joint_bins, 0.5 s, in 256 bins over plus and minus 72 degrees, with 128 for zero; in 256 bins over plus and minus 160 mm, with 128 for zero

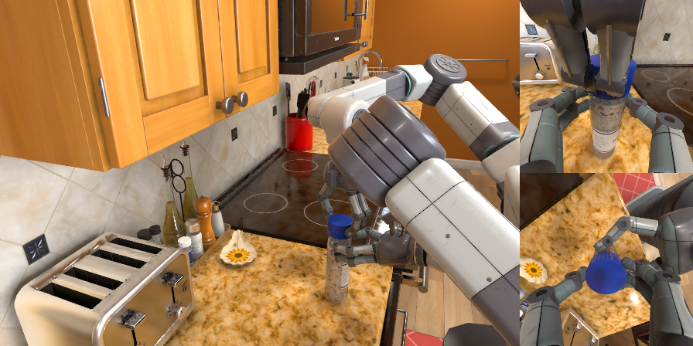R joints -37 136 63 112 -59 84 87, 420 -107 198, 0 0 -100, -89 46 0, 44, tips 0 -32 144, 12 28 146, -12 29 146. L joints 137 -15 -106 120 -133 98 41, 417 -103 152, 97 -17 -20, -17 -99 0, 43, tips 0 32 146, 12 -29 145, -12 -28 145. Torso joints 226. Camera 282 602 610, 39 -84 -38, -91 -41 -4

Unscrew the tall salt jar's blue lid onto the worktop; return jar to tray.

127 128 129 128 127 129 119 58 128 128 128 128 128 128 128 128 128 128 128 128 128 128 128 128 57 128 128 128 128 128 128 128 128 128 128
